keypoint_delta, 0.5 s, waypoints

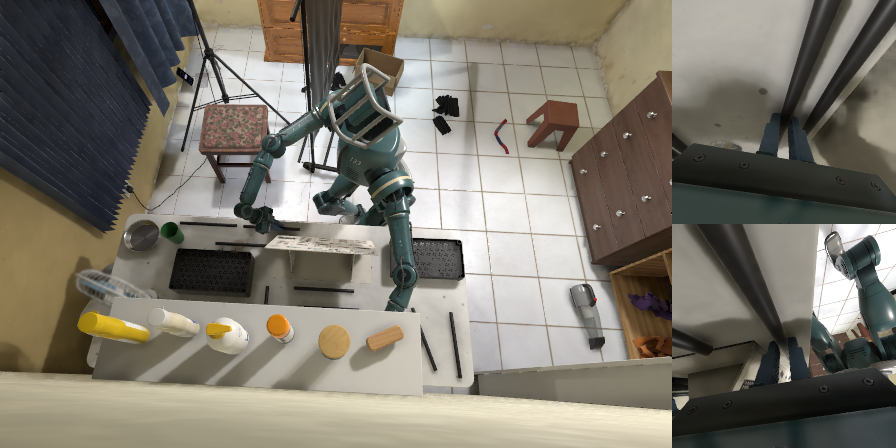R -218 1564 641, 65 76 -4, 6 0 100, 14. L 48 1565 73, -43 90 -8, -6 -11 -99, 13. Base. Camera 1582, 2 92 39, 100 -2 0

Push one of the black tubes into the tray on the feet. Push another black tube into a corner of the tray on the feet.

R500490500501500513499500486 L501490500500502513499499486 B500500500
